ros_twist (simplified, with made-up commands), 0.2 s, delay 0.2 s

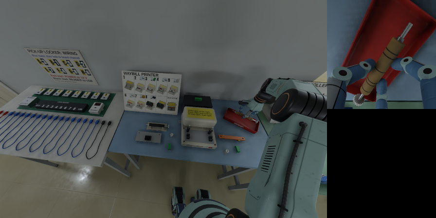R 551 -311 69, 0 1 -100, 86 -52 -1, 30, tips 0 -19 150, 22 12 147, -21 13 148. Base. Camera 50 217 692, 63 6 -78, 9 -100 0

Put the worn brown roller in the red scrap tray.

twist: {linear: {x: -0.007, y: 0.015, z: -0.067}, angular: {x: 0.00, y: 0.00, z: 0.00}}
gripper: {position: 0.015}
thumb: {thumb_x: 0.000, thumb_y: 0.000, thumb_z: 0.000}
index: {index_x: 0.000, index_y: 0.000, index_z: 0.000}
middle: {middle_x: 0.000, middle_y: 0.000, middle_z: 0.000}
cmd_vel: {linear: {x: 0.000, y: 0.000}, angular: {z: 0.00}}
